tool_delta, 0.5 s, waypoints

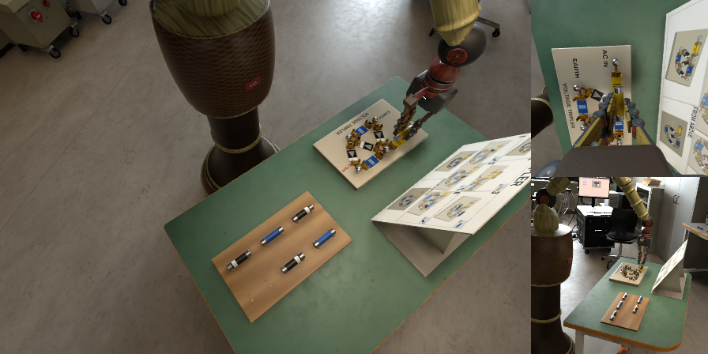R 379 670 508, -1 100 0, 59 1 -81, 16. Base. Camera 1629, -4 88 48, 100 4 0

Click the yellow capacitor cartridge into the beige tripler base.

R523498525500501500484 B500500500
